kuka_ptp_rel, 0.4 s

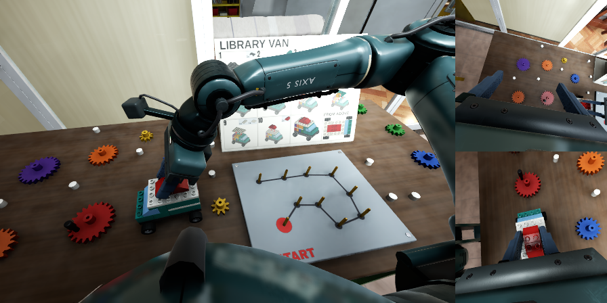R joints 102 24 -94 118 -80 53 -1, 328 73 105, -4 53 -85, 100 8 0, 36. L joints 16 105 29 112 107 -94 28, 369 401 340, 56 1 -83, 0 -100 -1, 110. Torso joints 230. Base. Head -10 46. Camera 109 -14 399, 69 -12 -72, -17 -99 0

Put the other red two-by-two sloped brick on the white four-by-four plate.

R: PTP_REL {A1 0.46, A2 0.07, A3 0.66, A4 -0.08, A5 0.82, A6 0.54, A7 -0.13}
R: GRIP(45.3)
L: PTP_REL {A1 0.07, A2 -0.08, A3 -0.01, A4 0.05, A5 -0.04, A6 -0.05, A7 0.02}
